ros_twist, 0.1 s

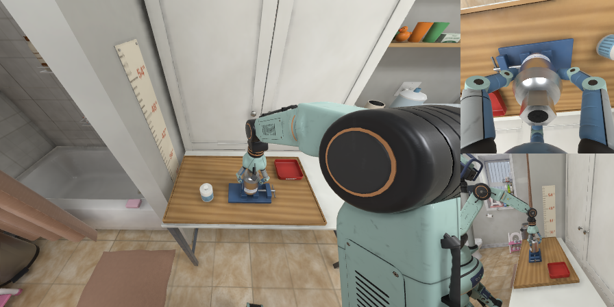R 474 199 997, 0 1 -100, 48 88 1, 69, tips 0 -42 146, 37 23 146, -36 21 146. Base. Camera 55 223 1533, 72 12 -69, 16 -99 0

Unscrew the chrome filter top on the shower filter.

twist: {linear: {x: 0.002, y: 0.002, z: -0.009}, angular: {x: 0.03, y: -0.06, z: 2.24}}
gripper: {position: 0.054}
thumb: {thumb_x: 0.000, thumb_y: 0.000, thumb_z: 0.000}
index: {index_x: 0.000, index_y: 0.000, index_z: 0.000}
middle: {middle_x: 0.000, middle_y: 0.000, middle_z: 0.000}
cmd_vel: {linear: {x: 0.000, y: 0.000}, angular: {z: 0.00}}
